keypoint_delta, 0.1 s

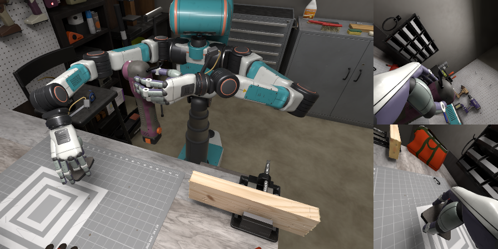R -312 532 432, 7 100 1, 41 -2 -91, 27, tips 18 16 127, 24 81 124, 6 36 104, -21 92 121, -33 109 93. L -108 279 532, -91 -8 40, 40 0 92, 51, tips 14 -15 122, 20 -81 123, 3 -81 123, -12 -82 120, -29 -78 107. Camera 634, 1 64 76, 100 -1 0

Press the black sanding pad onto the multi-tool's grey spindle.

R483464515550493496532492519t493523497i499493500m500501501r504486500l501499500 L501499500493498486505498513t506463487i500521497m500516496r500507499l500501500
